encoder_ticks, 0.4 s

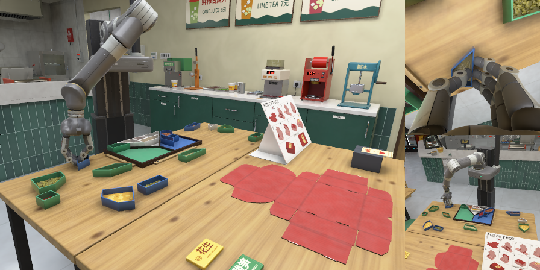R joints -3 79 -43 119 97 46 -35, 356 -281 40, -1 -9 -100, -12 -99 9, 0, tips 0 -12 176, 30 10 178, 0 10 178, -30 9 178. Torso joints 978. Base. Camera 1491 -422 448, -79 55 -28, 56 83 2
2010,2951,1561,3400,3147,2568,1651,0,0,-12,176,30,10,178,0,10,178,-30,9,178,978,0,0,2048

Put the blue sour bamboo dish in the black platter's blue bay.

2006,2930,1551,3415,3129,2569,1655,0,0,5,168,30,1,175,0,2,174,-30,1,175,978,0,0,2048
